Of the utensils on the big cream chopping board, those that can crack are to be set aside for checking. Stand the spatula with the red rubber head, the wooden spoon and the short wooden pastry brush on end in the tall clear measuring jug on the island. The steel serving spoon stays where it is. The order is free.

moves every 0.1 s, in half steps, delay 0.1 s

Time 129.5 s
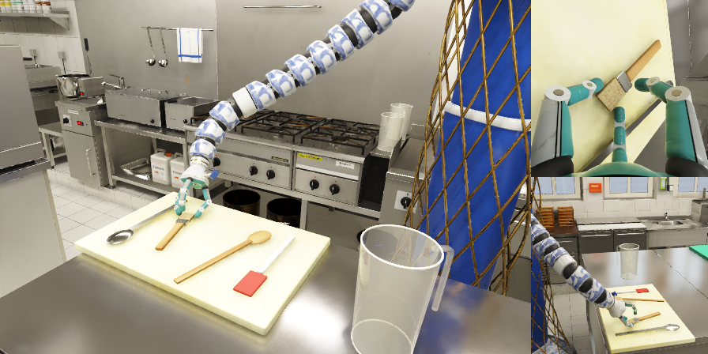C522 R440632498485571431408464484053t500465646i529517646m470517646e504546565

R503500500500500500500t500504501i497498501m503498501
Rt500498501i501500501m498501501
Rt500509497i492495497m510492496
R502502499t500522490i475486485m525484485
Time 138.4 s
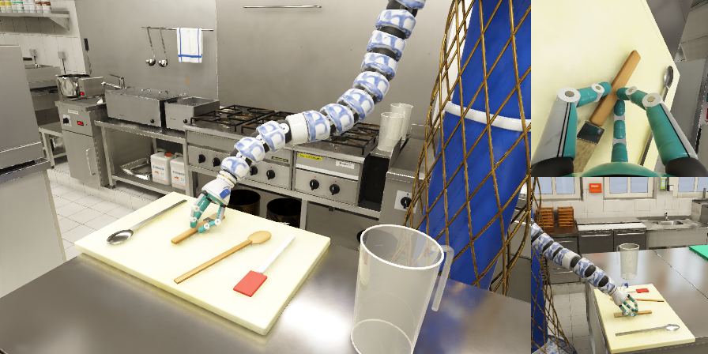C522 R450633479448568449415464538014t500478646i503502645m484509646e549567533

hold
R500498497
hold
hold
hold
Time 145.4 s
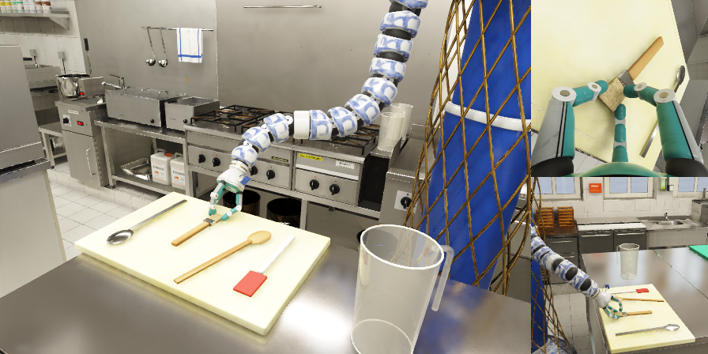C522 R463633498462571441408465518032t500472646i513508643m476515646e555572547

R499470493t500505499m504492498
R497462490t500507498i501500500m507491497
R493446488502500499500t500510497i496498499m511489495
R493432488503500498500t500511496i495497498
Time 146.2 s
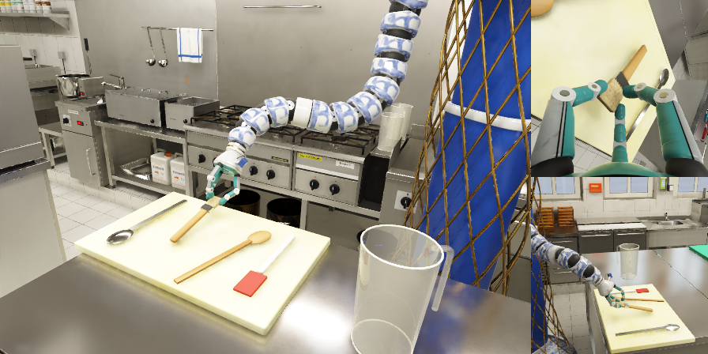C522 R461615496463574444407466517031t500472646i512507642m477514646e554565542

R497386492519500488500i504502502m504491497
R498392494520498487500t500506498m504492497
R496400495520500487500m505492497
R498420494517500486500t500508497i498499499m509491496
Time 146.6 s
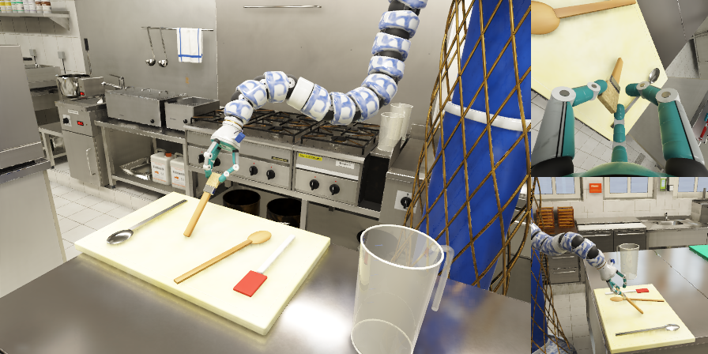C522 R461596495468581451405470513035t500471646i516509644m475514646e548554536

R501450494513500490500t500509497i496498498m511490495
Rt500510497i495498498
hold
Rt500509497i499499500
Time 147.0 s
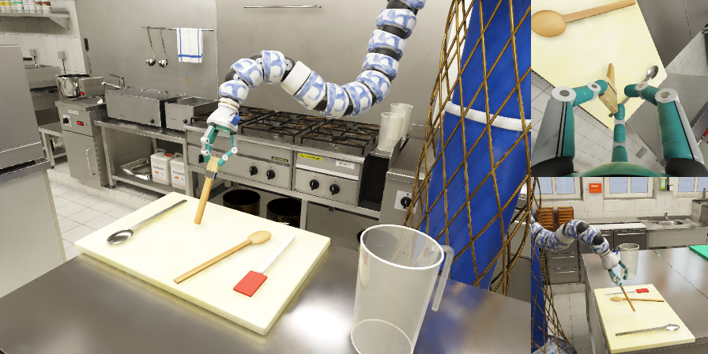C522 R461586495472587458404475512032t500472646i514508642m476514646e542547532

R502496499t500508498i501500501m508489496
Rt500507498i503502501m507490496
Rt500506498i504502501m505491497
Rt500505499i505503502m504493498
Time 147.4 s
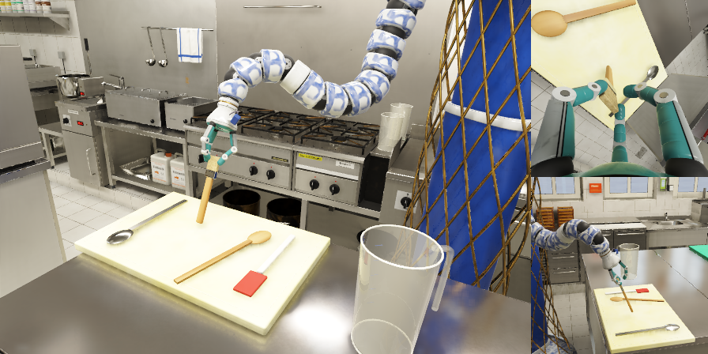C522 R461586495473587458404475511032t500471647i513508643m476514646e542547532

R503496498t500504498m503494498
Rt500506498i501501501m505493498
Ri499500500m506492497
Rt500508497i496498498m509491495
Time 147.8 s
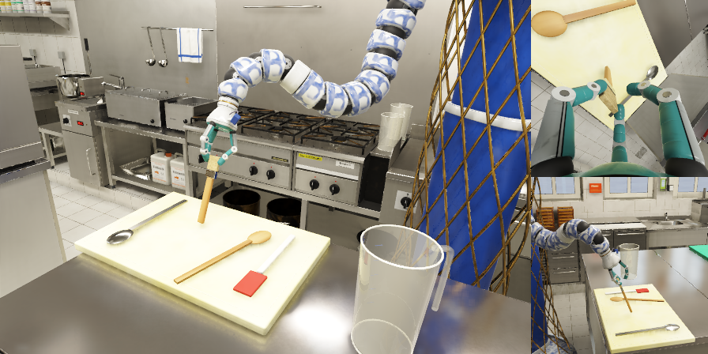C522 R461586495473587458404475511036t500471646i518510644m475514646e542546532

R503498500t500509497i495497498m510490495
Rt500511497i495497498m511490495
R508490494
R515474483m510489495
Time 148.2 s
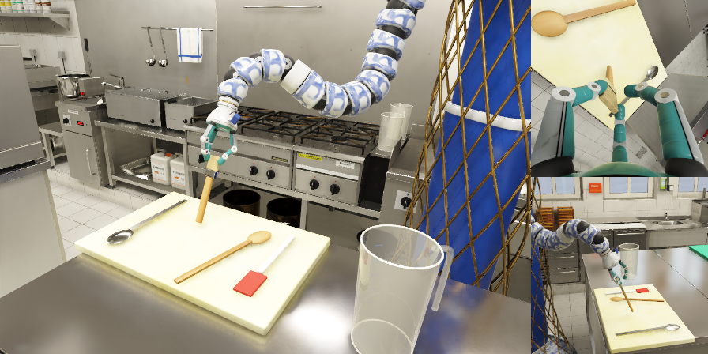C522 R461586495473587458404475511032t500472646i513508643m476514646e542546532

R527456469503500500500t500508498i502501501m508489497
R539440456t500506498i505502502m505491498
R548438447504500499500t500504499i506503503m503493499
R549444446t500503499i506503502m502494499
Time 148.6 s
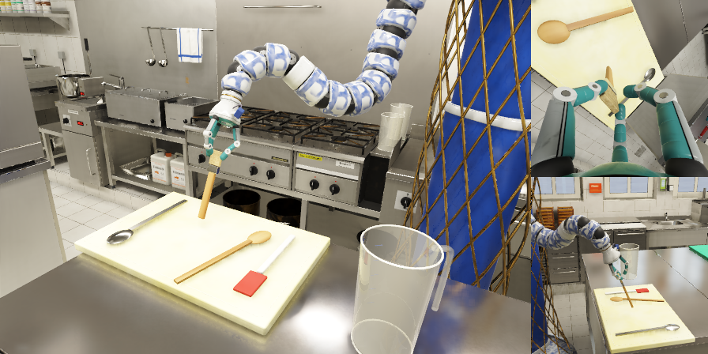C522 R464579491472587459404475511032t500472647i514508643m476515646e544544528

R546448449i505503502m502496499
R546450446503500500500t500503499m502497499e536460429
R557446437504500499500t500502499i503502501e558438396
R570438424e573420376
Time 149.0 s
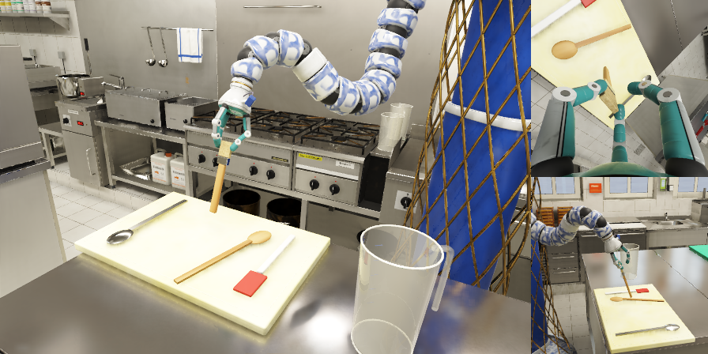C522 R472570482472587460404474511038t500471647i520511645m475515647e549539519

R579436415504500499500t500503499i501500500m504496499e579422384
R580436414t500506498i497498498m507494497e581420393
R580440411504502499500t500508498i493496498m510493496e588414398
R582442410504502499500i494497498e592404403
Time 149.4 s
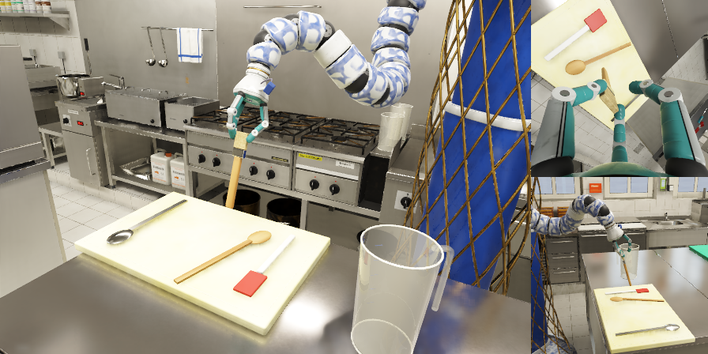C522 R484559469472588462404475511039t500471647i521512645m475514647e562526499

R584444409504500499500t500508497i495498498m509492496e591412418
R584446409506500501500t500507498i499500500m506492497e582436433
R584450409t500505498i503501501m503492498
R585452408t500504499i505502502m502493499
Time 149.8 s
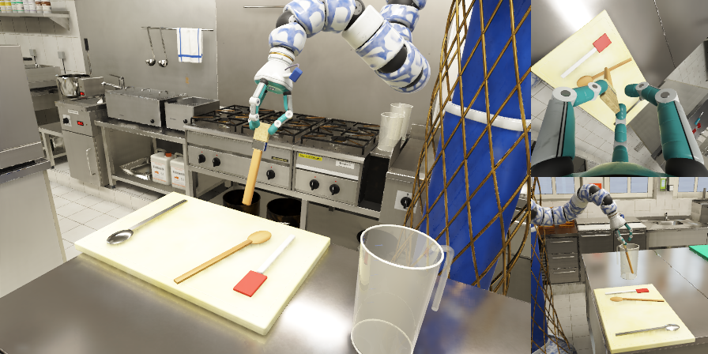C522 R498550453473589464404475510032t500472646i515509643m477516646e578511484

R585454408503500500500t500503499i505503502m501494499
R585456408t500503499m501496499
R587460406504500499500t500503499i503502501
R588464405i501500500m503496498
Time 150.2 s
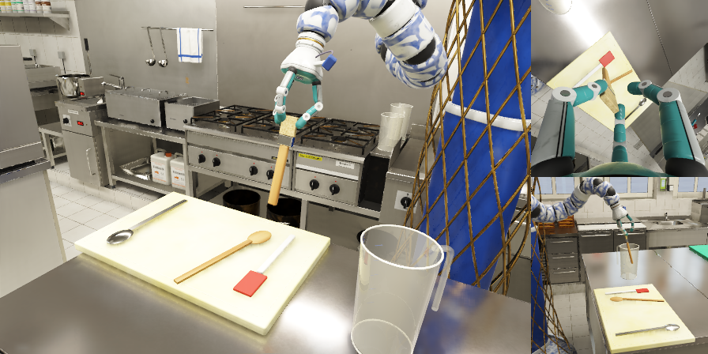C522 R513542437472590466404474510038t500471647i520511645m475515647e590505476

R588464405503500500500t500505499i498499499m506494498
R587466406t500506498i496498498m508493497
R587470406503500500500t500507498i495497498m509492496
R588476405i497498499m508493497
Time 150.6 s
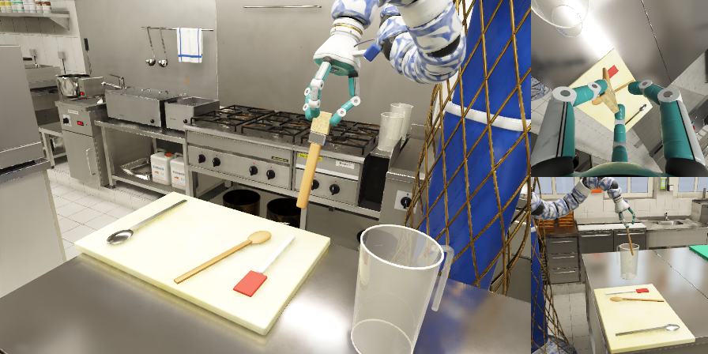C522 R528535420472591469404474510037t500471647i519511645m476515646e600500469

R588476405503500500500t500506498i499499500m506493497
R590478404i501501501m504493498
R588482405502500499500t500504499i503502501m503494499
R588490405502500499500t500503499i504502501m502495499
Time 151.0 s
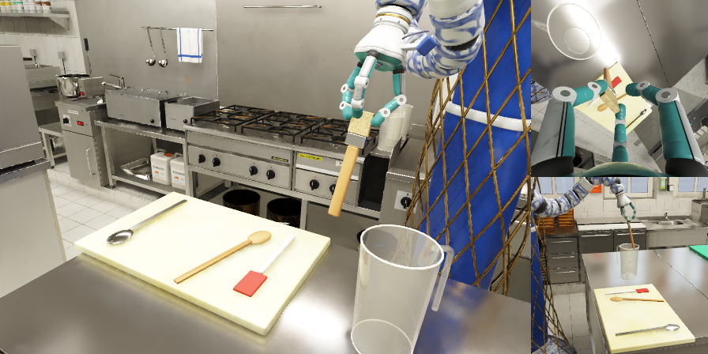C522 R543531404472591471404473510034t500471647i516509644m477515646e606496464

R583492412502500499500i504502501m501496499
R575496421
R562500436t500504499i500500501m503495498
R546502451499500498500t500506498i497498499m507493497
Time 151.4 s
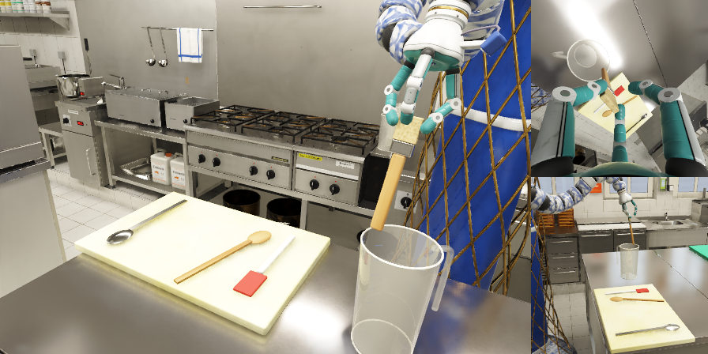C522 R558530388471592473404473509038t500471647i520512645m475515647e608493458

R528500471t500507498i495497498m509492496
hold
R503500500i498499499m507493497
R501500504499498498500t500506498i500501500m505493498
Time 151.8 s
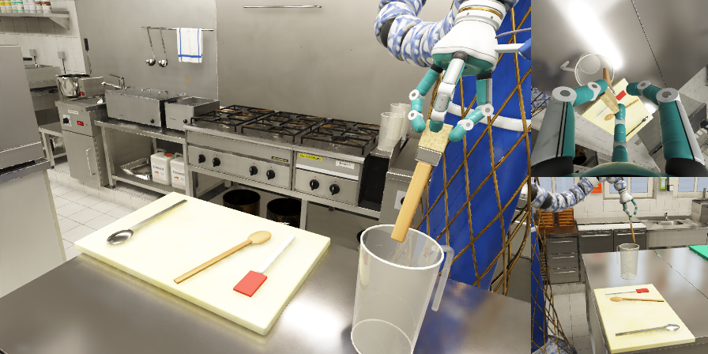C522 R564530381471592474404473510034t500471647i517509644m477515646e608491455

Rt500505498i502501501m504493498
Rt500504499i503502501m503494499
R501502502m502494499
R502516503502500499500m503494498
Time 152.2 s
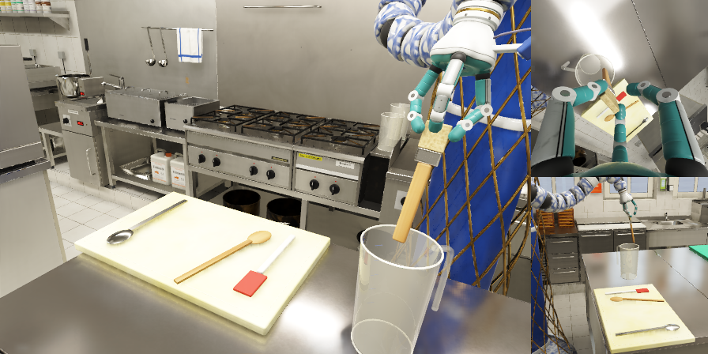C522 R564531381472592473404474509036t500471647i518510644m476515646e607492456

R502538503503500495500t500505498i499500500m505494497
R499564506505500491500
R497584505507500489500i499499500m506494498
R495596507509500488500t500508498i497498499m507492497
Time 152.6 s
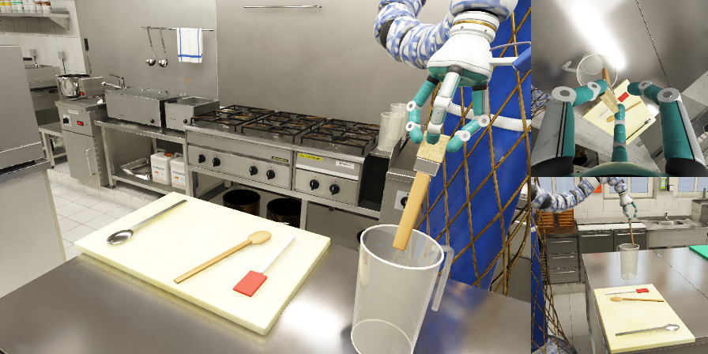C522 R564537381475593475403476509036t500471647i518511645m476515646e605495456

R495598507507500487500t500509497i496497498m509491496
R493598508507500487500
R492598506507500487500t500507498m508491497
R491598507507500487500t500506498i501501501m506492497
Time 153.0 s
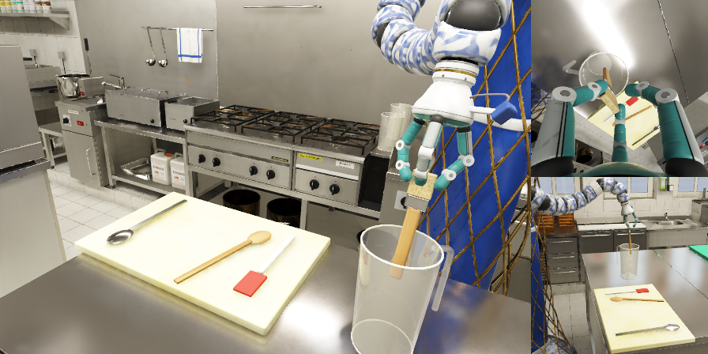C522 R563554382482596480402483508033t500472646i515508643m477515646e598502456

R495600509509500485500t500505499i503502502m505492498
R493600511509500485500t500504499i504502502m503493498
R495596509507500487500i504502501m502494498
R496588508504498489500t500503499i504502501m502496499
